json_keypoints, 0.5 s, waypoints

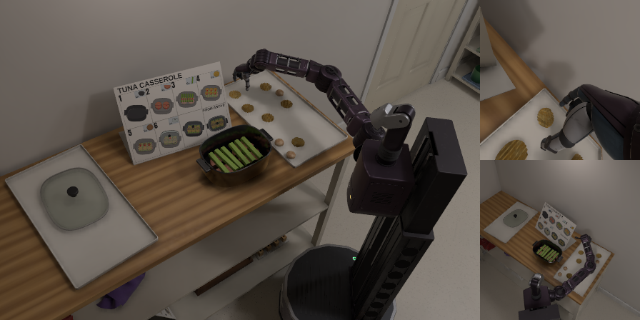R 557 -522 102, -1 -1 -100, 76 -65 0, 42, tips 13 2 105, 13 76 106, 5 37 62, -8 34 56, -18 33 50. Base. Camera 481 1078 1398, 2 -67 -74, -99 -10 6
{"arm": {"points": [558.3, -520.7, 222.1, 533.2, -501.9, 102.1, 580.5, -542.6, 102.1], "thumb": [13.1, 1.6, 104.7], "index": [12.8, 76.4, 105.7], "middle": [5.4, 36.8, 62.5], "ring": [-8.2, 33.7, 55.8], "little": [-17.8, 32.9, 50.2]}, "base": [0.0, 0.0, 0.000]}

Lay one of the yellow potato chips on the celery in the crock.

{"arm": {"points": [581.5, -560.0, 198.0, 562.0, -538.1, 77.5, 602.9, -585.1, 78.5], "index": [12.8, 76.6, 105.7], "middle": [4.6, 36.8, 62.6], "ring": [-8.3, 34.5, 55.1], "little": [-17.7, 32.9, 50.2]}}
